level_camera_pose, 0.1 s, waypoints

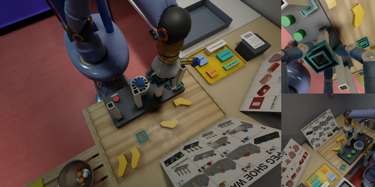R 58 476 256, -1 100 0, -51 0 -86, 50, tips 0 -37 146, 21 12 143, -32 19 147. Base. Camera 726, -6 92 40, 100 6 0
R514619314499600500449500414050t500500500i500500500m500500500 B500500500

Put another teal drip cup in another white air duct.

R515625314494599511450506414035t500509498m509487497 B500499500
